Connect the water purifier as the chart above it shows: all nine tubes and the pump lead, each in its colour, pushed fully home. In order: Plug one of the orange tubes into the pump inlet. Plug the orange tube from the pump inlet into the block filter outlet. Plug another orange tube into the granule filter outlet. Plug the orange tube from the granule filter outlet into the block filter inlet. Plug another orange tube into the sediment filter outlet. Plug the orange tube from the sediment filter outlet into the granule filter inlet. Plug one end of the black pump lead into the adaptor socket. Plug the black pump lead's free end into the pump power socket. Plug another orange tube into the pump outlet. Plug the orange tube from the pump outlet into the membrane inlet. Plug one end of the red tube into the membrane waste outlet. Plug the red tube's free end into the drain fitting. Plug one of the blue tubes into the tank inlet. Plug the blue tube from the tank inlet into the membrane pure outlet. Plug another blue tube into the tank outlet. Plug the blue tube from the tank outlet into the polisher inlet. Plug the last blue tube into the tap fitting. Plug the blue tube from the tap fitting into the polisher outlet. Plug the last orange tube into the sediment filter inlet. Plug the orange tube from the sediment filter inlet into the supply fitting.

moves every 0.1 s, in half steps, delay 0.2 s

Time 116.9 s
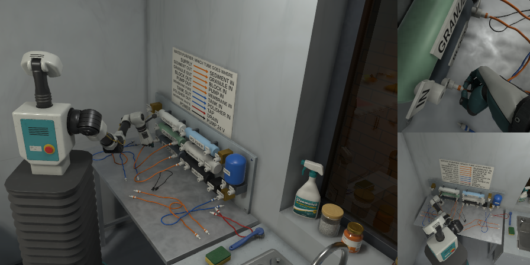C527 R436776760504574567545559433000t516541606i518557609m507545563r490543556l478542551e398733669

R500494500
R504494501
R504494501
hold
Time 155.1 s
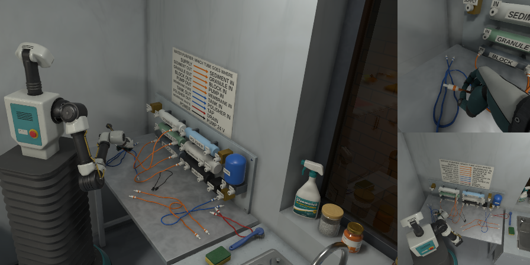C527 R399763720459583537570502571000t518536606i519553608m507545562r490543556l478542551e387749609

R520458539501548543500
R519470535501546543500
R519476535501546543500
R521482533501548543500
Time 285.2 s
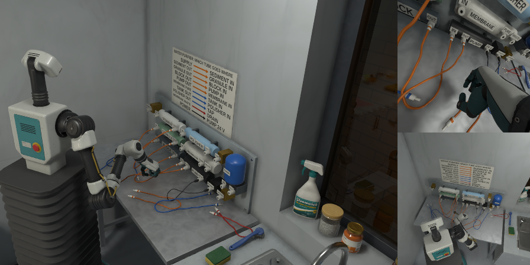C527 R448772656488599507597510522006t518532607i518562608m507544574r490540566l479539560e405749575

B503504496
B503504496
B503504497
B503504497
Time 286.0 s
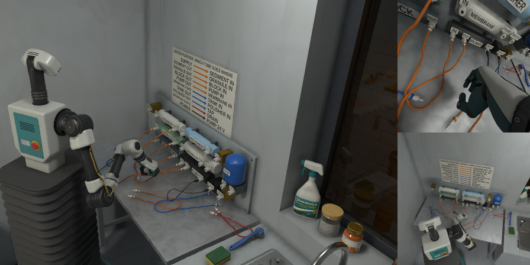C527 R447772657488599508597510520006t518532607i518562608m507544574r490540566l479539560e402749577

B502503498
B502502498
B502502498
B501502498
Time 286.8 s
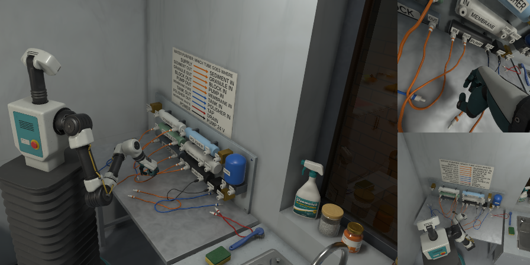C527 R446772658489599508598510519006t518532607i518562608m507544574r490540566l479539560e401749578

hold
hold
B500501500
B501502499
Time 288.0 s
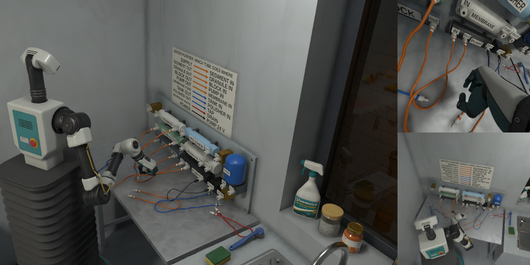C527 R445772660489599508598510517006t518532607i518562608m507544574r490540566l479539560e397750581

B506508493
B506508493
B505508494
B505507494
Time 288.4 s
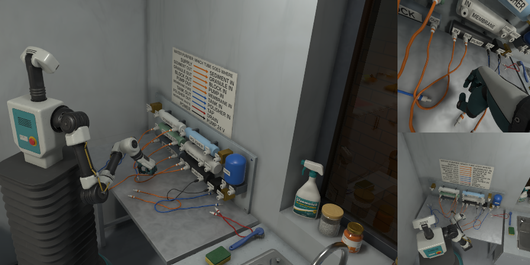C527 R443772661489599508598510514006t518532607i518562608m507544574r490540566l479539560e394749584

B505506495
B504506496
B503505496
B502503497
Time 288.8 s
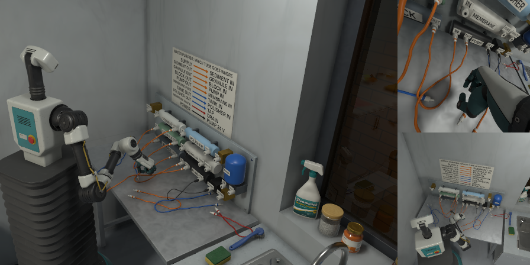C527 R442772662489599508599510513006t518532607i518562608m507544574r490540566l479539560e391749586

B502502498
hold
B501501499
B502503497
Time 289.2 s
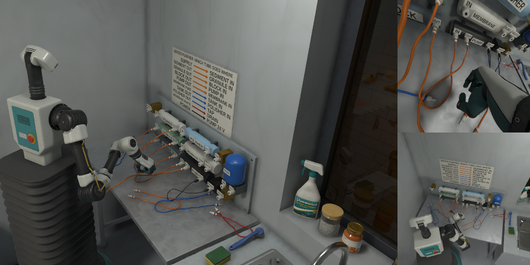C527 R442772663489599509599510512006t518532607i518562608m507544574r490540566l479539560e391749587

B504506495
B505507495
B504506496
B503504497
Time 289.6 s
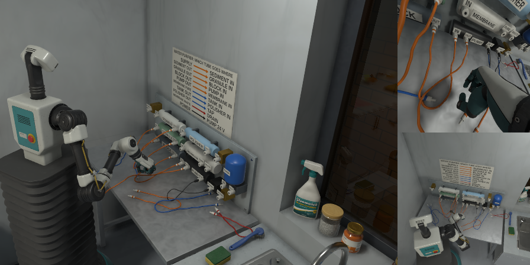C527 R441772664489599509599510511006t518532607i518562608m507544574r490540566l479539560e388750588

hold
hold
hold
hold
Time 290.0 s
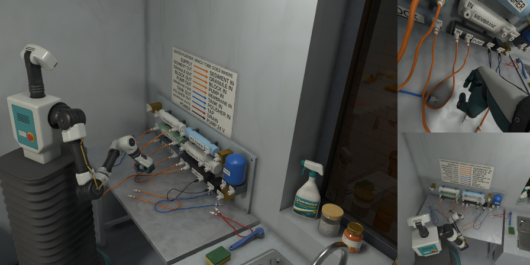C527 R440772665489599509599510511006t518532607i518562608m507544574r490540566l479539560e388749589

hold
hold
hold
hold
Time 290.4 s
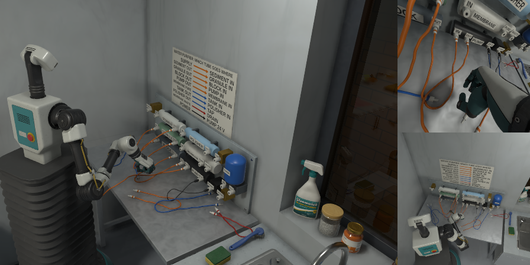C527 R440772664489599509599510511006t518532607i518562608m507544574r490540566l479539560e388750589

hold
hold
hold
hold
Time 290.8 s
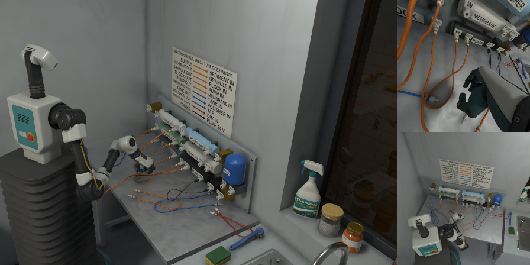C527 R441772664489599509599510511006t518532607i518562608m507544574r490540566l479539560e388749589

R477490491500496500500
R458484478500490502500
R438484466495476505500
R430490462488460510500
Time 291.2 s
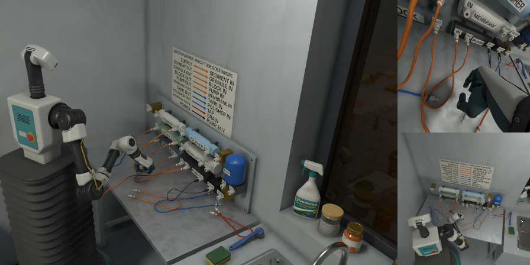C527 R438771663489599508599510513006t518532607i518562608m507544574r490540566l479539560e386749585

R441508462479452514500
R459524464472450514500
R470528467470448514500
R474522470472446514500
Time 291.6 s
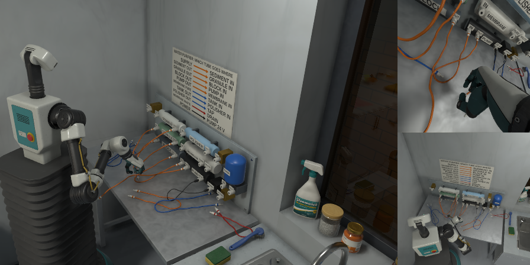C527 R424772652481598489588522542006t518532607i518562608m507544574r490540566l479539560e387742574

R475516476474446515500
R476510480478446518500
R476506487482446519500
R476504489484444519500
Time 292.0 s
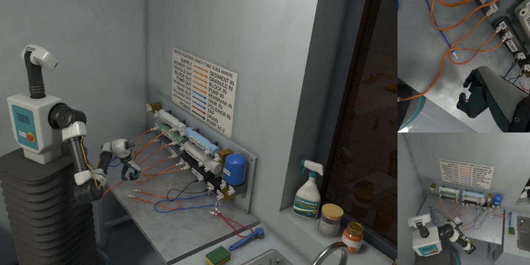C527 R420776645480592466566539564006t518532607i518562608m507544574r490540566l479539560e396736569

R473502494489444520500
R472498498493446523500
R469496501494444525500
R468494505498444526500
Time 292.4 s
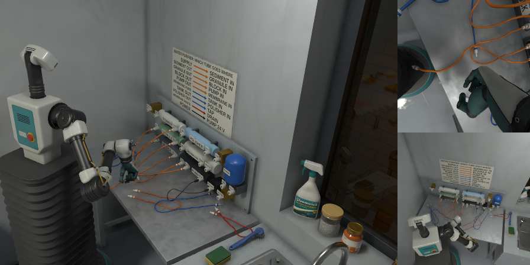C527 R415777642485585449528553580006t518532607i518562608m507544574r490540566l479539560e404731569

R465492509505446526500
R463490510507448526500
R461488512510448529500
R460488514514448530500
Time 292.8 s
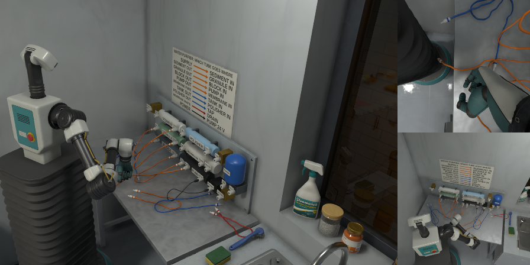C527 R408775642493583444483554582006t518532607i518562608m507544574r490540566l479539560e408730571

R460488514516450528500
R458486513518452529500
R456484515520452529500
R458488515522456531500
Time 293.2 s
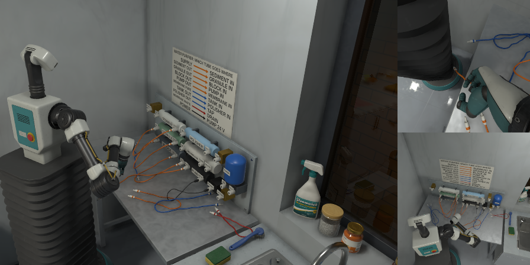C527 R399773644495588452438535571006t518532607i518562608m507544574r490540566l479539560e411729573

R472504516523464536500
R488520518518474539500
R507530522510494529500
R519530527503508515500
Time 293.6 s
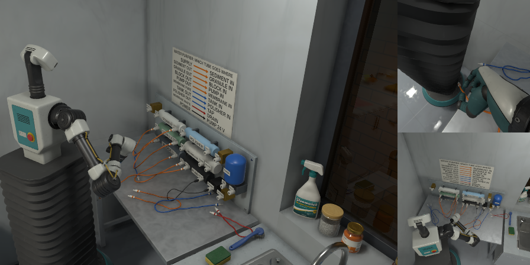C527 R393774647484592464416506553006t518532607i518562608m507544574r490540566l479539560e411731576

R518520520499510506500
R514510513498508502500
hold
hold
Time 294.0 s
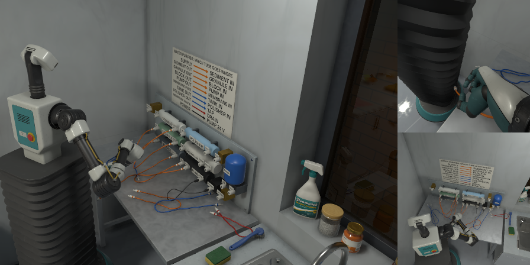C527 R396779651475591466418500557006t518532607i518562608m507544574r490540566l479539560e410734580

hold
R502504502505506495500t499493501i499507500
R505510505510514490500
R505518503513518488500
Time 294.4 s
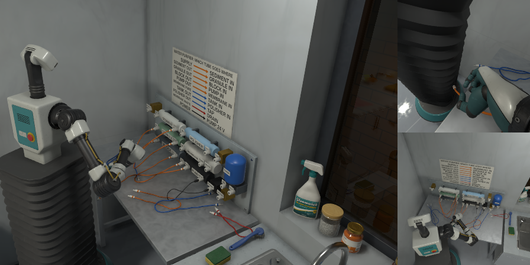C527 R396779652475591466419500559007t518531607i518562608m507544574r490540566l479539560e411733579

R503524503515522487500t500499499i500501500
R502528502516522483500
R500530502516520485500
R500532502512516490500
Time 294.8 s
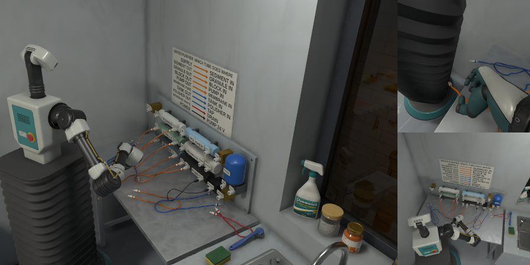C527 R398784652480596479428501570016t517525607i517569608m506544574r490540566l479539560e412726570

R500532502508510493500
R500526502
R497518503
hold
